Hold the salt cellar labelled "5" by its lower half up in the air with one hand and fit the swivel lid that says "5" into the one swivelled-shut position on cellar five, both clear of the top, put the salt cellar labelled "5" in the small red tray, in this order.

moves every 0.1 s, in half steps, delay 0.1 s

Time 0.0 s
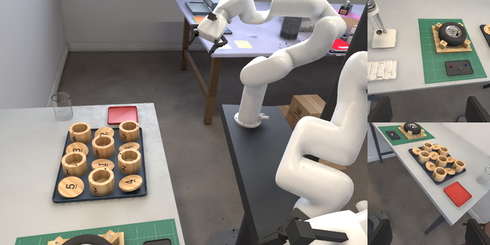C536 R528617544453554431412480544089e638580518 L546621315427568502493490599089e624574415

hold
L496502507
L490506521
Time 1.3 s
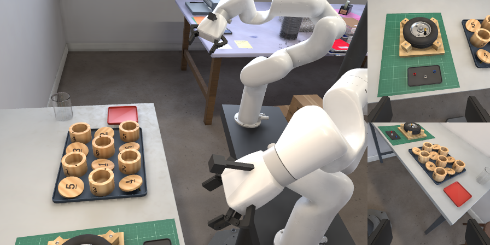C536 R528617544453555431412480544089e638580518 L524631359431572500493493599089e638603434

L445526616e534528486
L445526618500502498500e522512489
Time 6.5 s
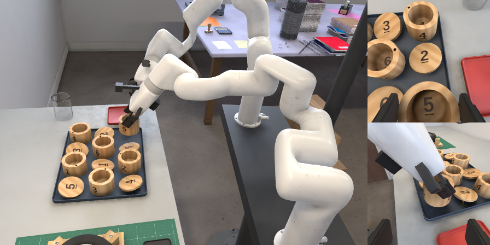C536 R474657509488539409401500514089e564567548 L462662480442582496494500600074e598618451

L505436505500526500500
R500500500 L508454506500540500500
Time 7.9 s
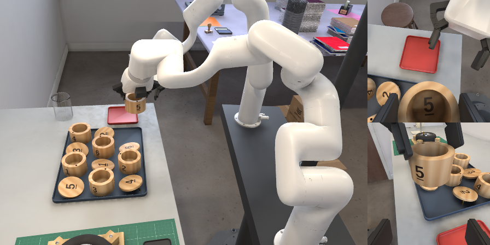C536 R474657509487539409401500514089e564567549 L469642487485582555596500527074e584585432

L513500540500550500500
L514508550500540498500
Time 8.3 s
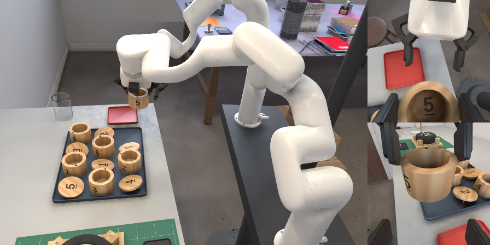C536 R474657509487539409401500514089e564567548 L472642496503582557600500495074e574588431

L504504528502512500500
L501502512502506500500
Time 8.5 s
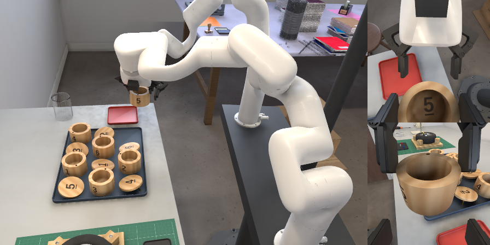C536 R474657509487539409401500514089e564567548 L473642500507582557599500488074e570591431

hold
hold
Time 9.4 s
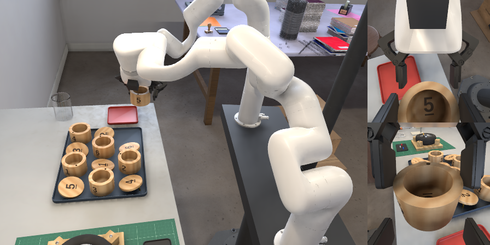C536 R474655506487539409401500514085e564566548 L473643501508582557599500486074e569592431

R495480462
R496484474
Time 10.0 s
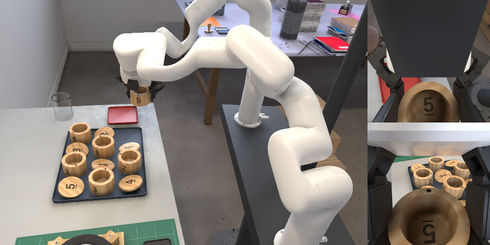C536 R473651499488539409401500514076e567565546 L473643501508582557599500486074e569592431

hold
hold
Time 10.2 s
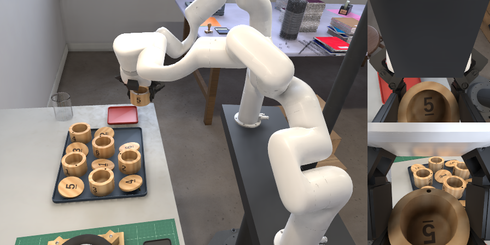C536 R473651499488539409401500514074e567565546 L473642501508582557599500486074e569592431

hold
L500500500500500500510
L500500500500500500509
hold
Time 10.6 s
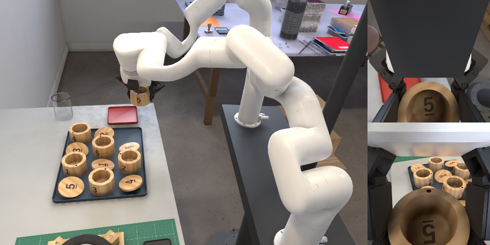C536 R473651499488539409401500514074e567565546 L473642501508582557599500486074e569592431

hold
L500498498
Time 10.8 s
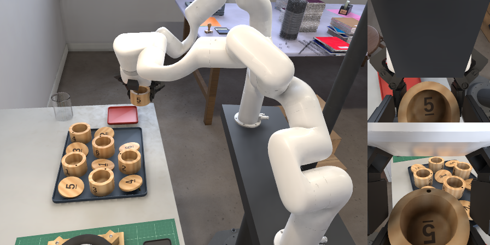C536 R473651499488539409401500514074e567565546 L473642501508582557599500486083e569592431

L499494496
L497486488
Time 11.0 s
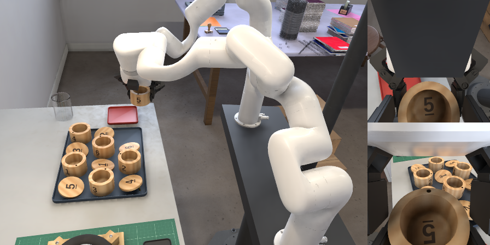C536 R473651499488539409401500514074e567565546 L473642501508582557599500486083e569592431

L495478477
L492474459498500500500
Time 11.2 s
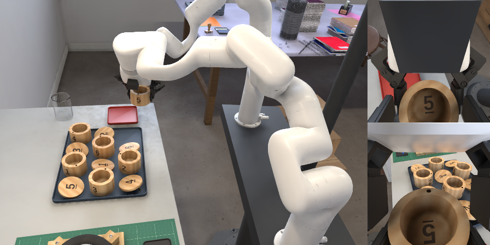C536 R473651499488539409401500514074e567565546 L473641500508582557599500486083e569591431

L490474439498498500500
L482480422496492499500
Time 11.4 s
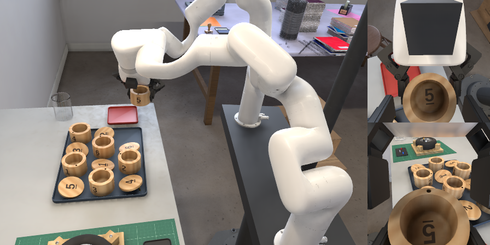C536 R473651499488539409401500514074e567565546 L472638496508582557599500486083e569590429

L472492408493486496500
L465512401486478493500
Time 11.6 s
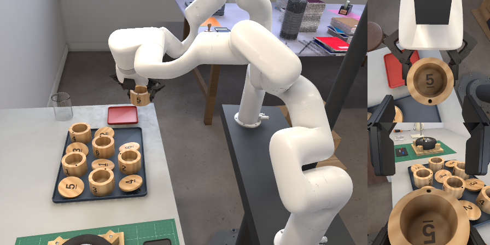C536 R473651499488539409401500514074e567565546 L470636488506582556599500489083e570587427

L455526395482468492500
L449536397477462491500
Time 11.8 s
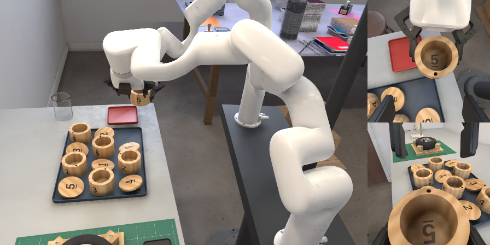C536 R473651499488539409401500514074e567565546 L467637478504585553600497496083e569586426

L445546396475458491500
L442548394475456491500
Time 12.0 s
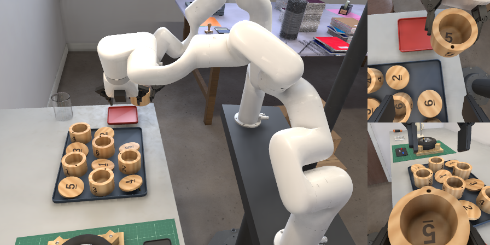C536 R473651499488539409401500514074e567565546 L462640468501588547599494510083e567587426

L444548394475456489500
L442548394475456489500
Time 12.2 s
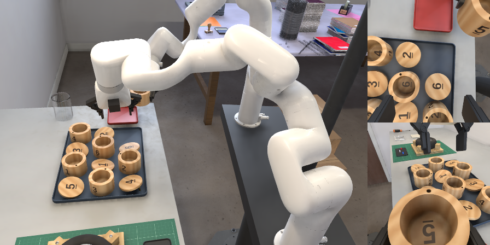C536 R473651499488539409401500514074e567565546 L456645457497592539596493526083e565590427

L445550398475458489500
L446548402475458491500
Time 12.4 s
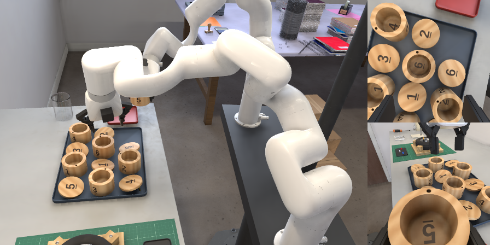C536 R473651499488539409401500514074e567565546 L450650445495595530591491541083e560594426

L449546403478460493500
L452544409480462492500
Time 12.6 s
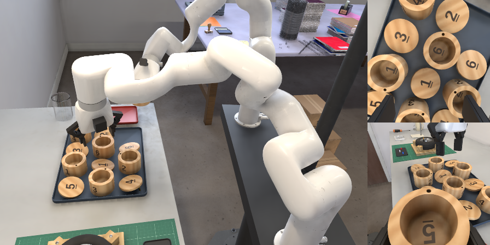C536 R473651499487539409401500514074e567565546 L445655435495598521583492555083e554598425

L455544412480464492500
L459542423482470494500
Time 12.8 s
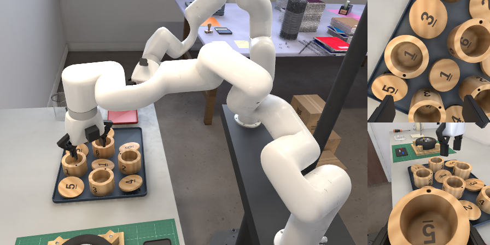C536 R473651499487539409401500514074e567565546 L440660425496599513574495567083e549603422

L465536438485474495500
L474528451489480496500
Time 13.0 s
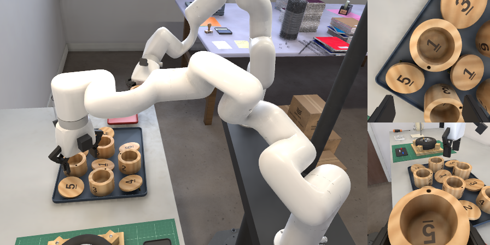C536 R473651499487539409401500514074e567565546 L436664417497600506566498575083e544607419

L484520465491486498500
L489510480496492499500
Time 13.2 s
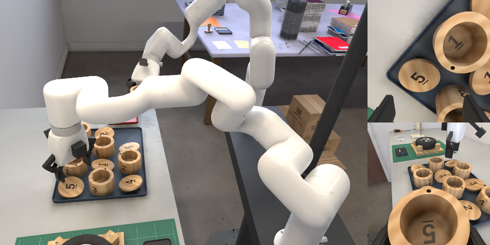C536 R473651499487539409401500514074e567565546 L433667412499600501560500580083e540611415

hold
hold
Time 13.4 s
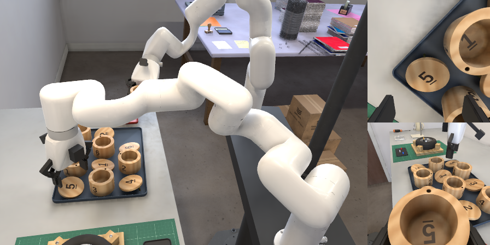C536 R473651499488539409401500514074e567565546 L432669409499600499557501582083e538612414

R500500500
hold
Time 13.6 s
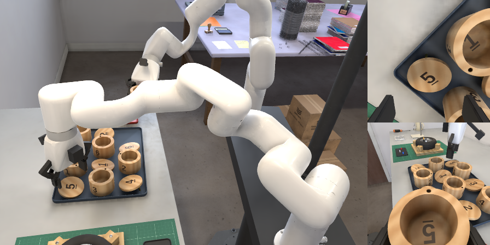C536 R473651499488539409401500514074e567565546 L432669409499600499557501582083e538612413

L500500500
L500508500500498500500
L500520500
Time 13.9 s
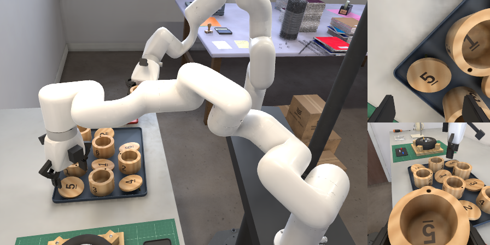C536 R473651499488539409401500514074e567565546 L431669409499600499557501582083e538612414

L500536500500498500500
L500546502500498500500
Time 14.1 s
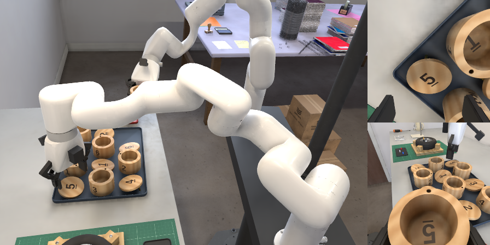C536 R473651499488539409401500514074e567565546 L431670409499600499556501583083e538613414

L500546502
L500540500
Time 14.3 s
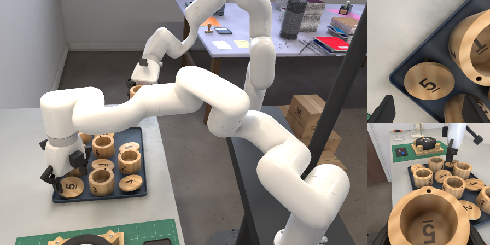C536 R473651499488539409401500514074e567565546 L431675409499600499556501583083e538614415

L500526500
L500518502500500500481
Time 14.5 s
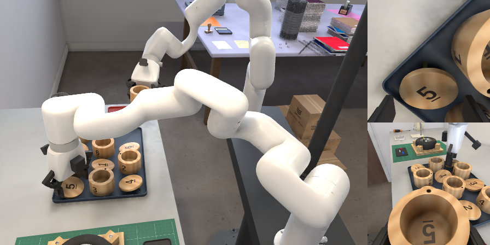C536 R473651499488539409401500514074e567565546 L431679409500600499555501583083e538616416

hold
hold
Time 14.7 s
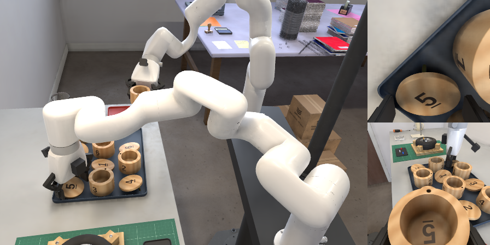C536 R473651499488539409401500514074e567565546 L432681410500600499556501583081e538617416

L500500498
hold
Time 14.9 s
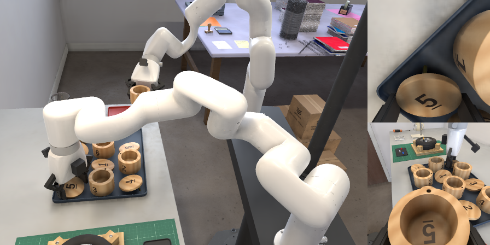C536 R473651499488539409401500514074e567565546 L431681410500600499555501583074e538617416

hold
hold
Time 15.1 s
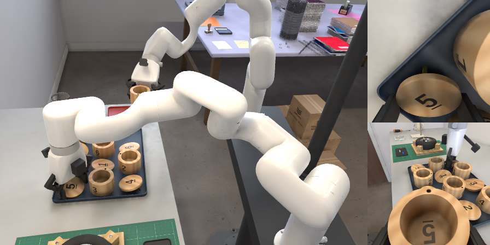C536 R473651499488539409401500514074e567565546 L431681409500600499555501583074e538617416

L500494500
L500488500
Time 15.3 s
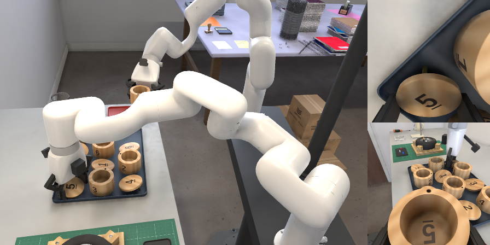C536 R473651499488539409401500514074e567565546 L431681409500600499555501583074e538617416

L500470500
L500456500
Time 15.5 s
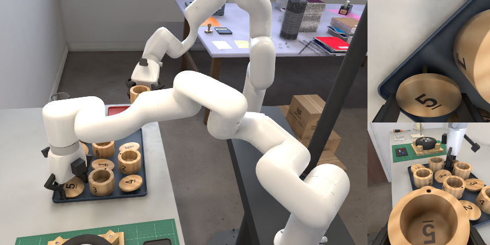C536 R473651499488539409401500514074e567565546 L431680409500600499555501583074e538616416

L500436500
L503426503500498498500
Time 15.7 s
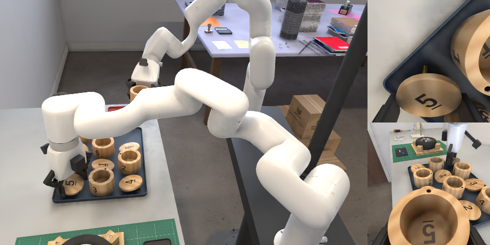C536 R473651499488539409401500514074e567565546 L431676409499600499555501583074e538615415

L509418512500490498500
L520420522501482498500
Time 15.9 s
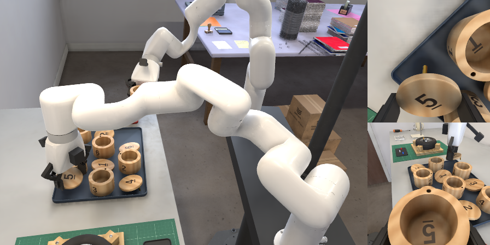C536 R473651499488539409401500514074e567565546 L432669410499600499555501584074e538612414

L536424539503470495500
L550430554503460493500
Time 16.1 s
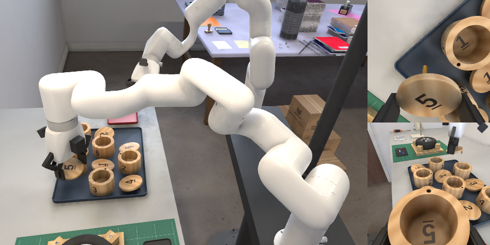C536 R473651499488539409401500514074e567565546 L433661412500600499550501587074e539609413

L561440570502448491500
L569444576504442491500
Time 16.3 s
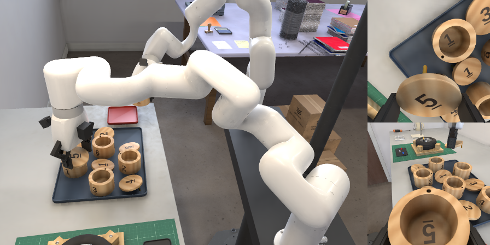C536 R473651499488539409401500514074e567565546 L438653417502600501537498593074e542605415

L572444582504438491500
L573446584504438489500
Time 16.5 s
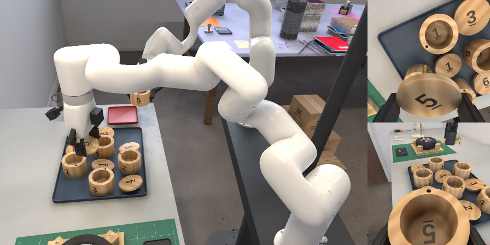C536 R473651498488539409401500514074e567565546 L445647424504600503517497598074e546602419

L568454587504438489500
L559462587504438489500
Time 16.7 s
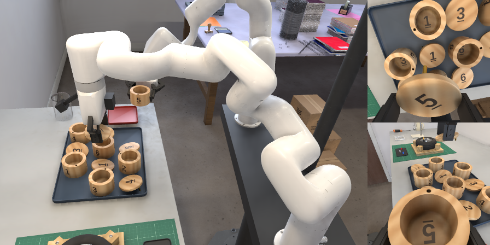C536 R473651499488539409401500513074e567565546 L452641433507600505495495600074e551599422

L548470593504438491500
L539478596506438490500
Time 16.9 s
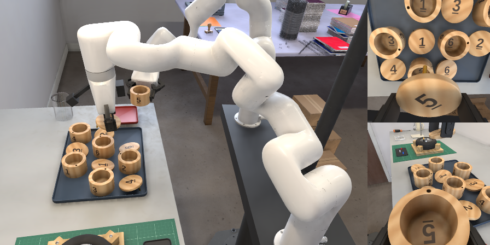C536 R473651499488539409401500514074e567565546 L459637442508599508473494596074e555597424

L531486599506438490500
L528488600506438490500
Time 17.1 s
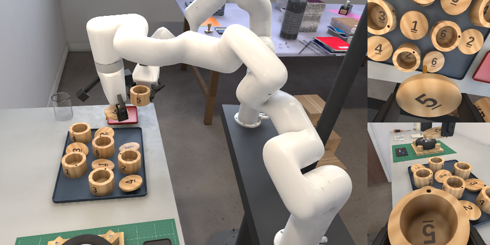C536 R473651499488539409401500514074e567565546 L463635452509599512452494587074e557596426

L526492605504440491500
L526492601504442491500
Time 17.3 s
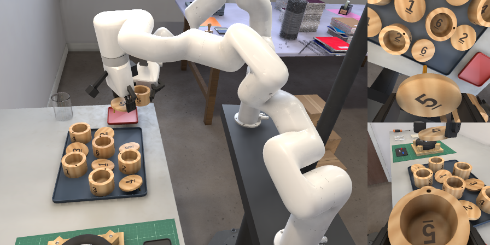C536 R473651499488539409401500514074e567565546 L465634462510598516433494574074e558596427

L523494597504444493500
L519498592504450493500
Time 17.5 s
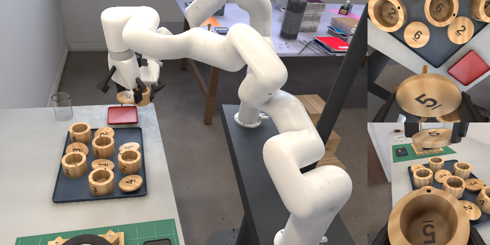C536 R473651499488539409401500514074e567565546 L468633473509598519419496559074e559597428

L517502589505458495500
L512504577503466495500
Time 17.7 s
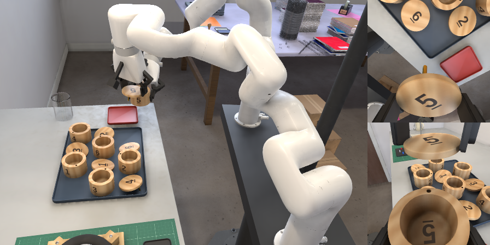C536 R473651499488539409401500514074e567565546 L470632483508597522410498543074e559598429

L510506568503472497500
L507506558503478497500
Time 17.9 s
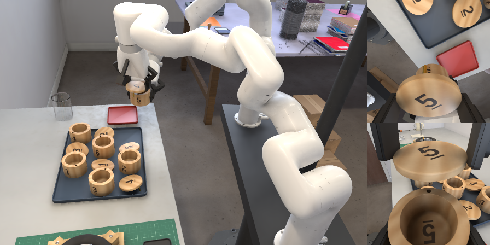C536 R473651499488539409401500514074e567565546 L472633491507597523405499531074e558600430

L503504540501484498500
L500502527501490498500
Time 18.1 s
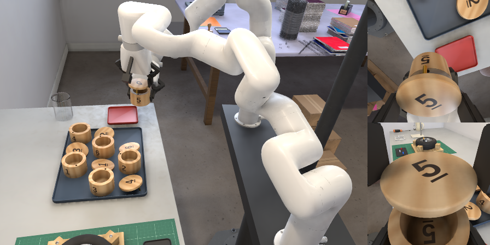C536 R473651499488539409401500514074e567565546 L473633497505597525403500523074e556602429

hold
L501500506
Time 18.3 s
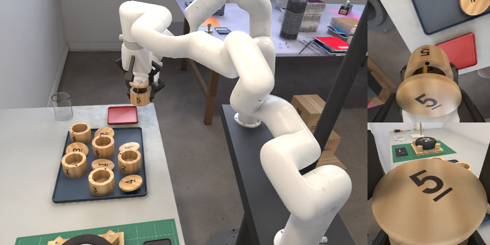C536 R473651499488539409401500514074e567565546 L473634500505597525402501519074e553604428

hold
hold
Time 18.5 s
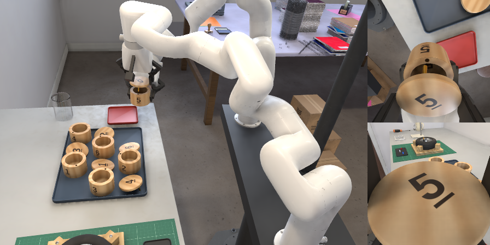C536 R473651499488539409401500514074e567565546 L473634501505597525402501519074e553604428

hold
L500502498500504500500
